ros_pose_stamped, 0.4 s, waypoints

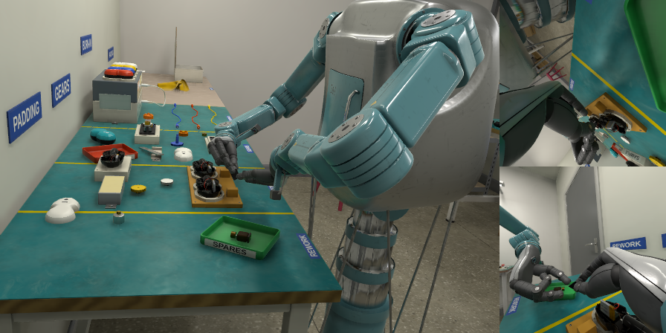R 355 -60 90, -25 84 -47, 72 49 49, 0, tips 15 43 124, 17 54 126, 6 45 63. L 327 -26 83, 71 -63 -31, 70 57 44, 8, tips 15 -30 125, 15 -62 125, 6 -44 74. Base. Camera 528 940 431, -20 -93 -31, -98 18 9
right_pose: {position: {x: 0.3554, y: -0.0605, z: 0.0897}, orientation: {x: -0.289, y: -0.808, z: -0.413, w: 0.305}}
right_gripper: {position: 0.0000}
right_thumb: {thumb_x: 0.0151, thumb_y: 0.0431, thumb_z: 0.1240}
right_index: {index_x: 0.0170, index_y: 0.0537, index_z: 0.1257}
right_middle: {middle_x: 0.0064, middle_y: 0.0446, middle_z: 0.0626}
left_pose: {position: {x: 0.3270, y: -0.0264, z: 0.0829}, orientation: {x: 0.460, y: 0.667, z: -0.073, w: 0.581}}
left_gripper: {position: 0.0079}
left_thumb: {thumb_x: 0.0154, thumb_y: -0.0300, thumb_z: 0.1245}
left_index: {index_x: 0.0153, index_y: -0.0622, index_z: 0.1253}
left_middle: {middle_x: 0.0064, middle_y: -0.0436, middle_z: 0.0741}
base: {forward: 0.0000, left: 0.0000, turn_left: 0.000}

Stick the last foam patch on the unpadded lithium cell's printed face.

right_pose: {position: {x: 0.3556, y: -0.0606, z: 0.0897}, orientation: {x: -0.289, y: -0.808, z: -0.413, w: 0.305}}
right_thumb: {thumb_x: 0.0163, thumb_y: 0.0523, thumb_z: 0.1208}
right_index: {index_x: 0.0185, index_y: 0.0426, index_z: 0.1216}
right_middle: {middle_x: 0.0064, middle_y: 0.0447, middle_z: 0.0625}
left_pose: {position: {x: 0.3245, y: -0.0226, z: 0.0819}, orientation: {x: 0.460, y: 0.667, z: -0.073, w: 0.581}}
left_gripper: {position: 0.0070}
left_thumb: {thumb_x: 0.0153, thumb_y: -0.0307, thumb_z: 0.1241}
left_index: {index_x: 0.0148, index_y: -0.0629, index_z: 0.1248}
left_middle: {middle_x: 0.0063, middle_y: -0.0430, middle_z: 0.0736}
base: {forward: 0.0001, left: 0.0000, turn_left: 0.000}
